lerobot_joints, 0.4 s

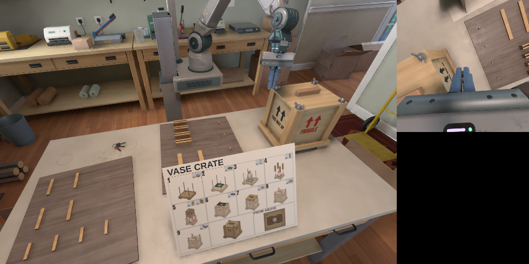R joints 50 29 -25 94 3 48 38, 228 -540 335, -10 -23 -97, -93 36 1, 3. Torso joints 606. Base. Camera -198 -1146 687, 15 74 -66, 98 -22 -3
{"j1.pos": 50.2, "j2.pos": 28.6, "j3.pos": -25.3, "j4.pos": 94.4, "j5.pos": 2.8, "j6.pos": 48.5, "j7.pos": 37.7, "grip.pos": 3, "t1.pos": 606.3, "forward.pos": 0.0, "left.pos": 0.0, "turn_left.pos": 0.0}

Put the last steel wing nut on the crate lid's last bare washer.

{"j1.pos": 50.3, "j2.pos": 28.5, "j3.pos": -25.3, "j4.pos": 94.4, "j5.pos": 2.9, "j6.pos": 48.5, "j7.pos": 37.6, "grip.pos": 0, "t1.pos": 606.3, "forward.pos": 117.8, "left.pos": 0.0, "turn_left.pos": 0.0}
